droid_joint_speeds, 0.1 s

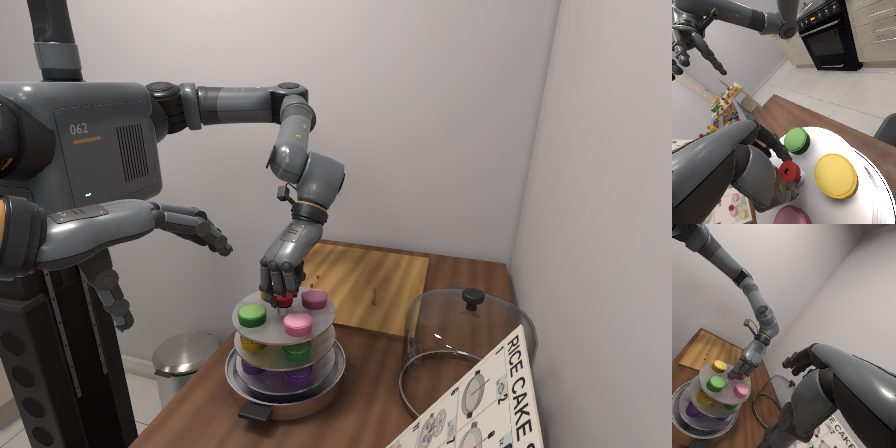R joints -7 46 35 130 109 -80 -34, 435 -289 332, 25 44 -86, 44 75 50, 96, tips 17 -13 122, 29 106 123, 6 107 125, -18 107 121. L joints 83 47 -84 106 112 -48 -44, 478 -47 175, 3 1 -100, 30 95 2, 12, tips 17 -26 124, 25 -66 125, 6 -44 65, -13 -42 57. Torso joints 763. Base. Camera 705 -626 544, -22 91 -35, 97 24 1

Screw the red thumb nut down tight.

[0.00, 0.00, -0.01, 0.02, -0.01, 0.01, 0.01, 0.00, 0.000, 0.000, 0.000, 0.000, 0.000, 0.000, 0.000, 0.000, 0.000, 0.000, 0.000, 0.000, -0.07, -0.80, 0.38, -1.04, 0.37, -1.67, -2.06, 1.00, 0.000, 0.000, 0.000, 0.000, 0.000, 0.000, 0.000, 0.000, 0.000, 0.000, 0.000, 0.000, 0.001, 0.000, 0.000, 0.00]
